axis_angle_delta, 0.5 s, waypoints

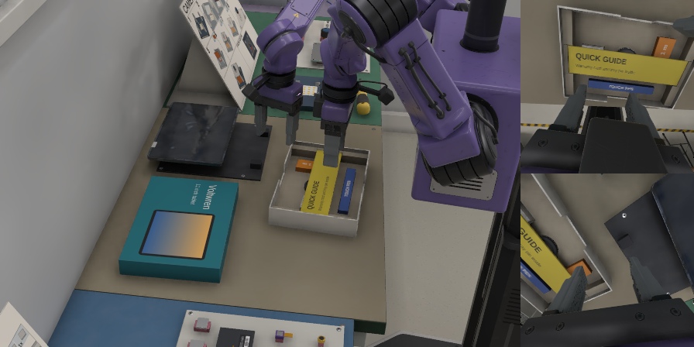R 425 -59 96, 0 0 -100, 96 -29 0, 63. L 287 39 131, 0 0 -100, -4 -100 0, 59. Base. Camera 164 1315 919, 17 -81 -55, -97 -23 3

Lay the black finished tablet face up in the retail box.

right position: 6.6 -4.5 0.0; rotation: 0.06 0.11 -0.99 21.2; gripper: 9.4
left position: 7.4 -1.4 -0.8; rotation: -0.72 0.02 0.69 2.7; gripper: 9.4
base: 0.0 0.0 0.0
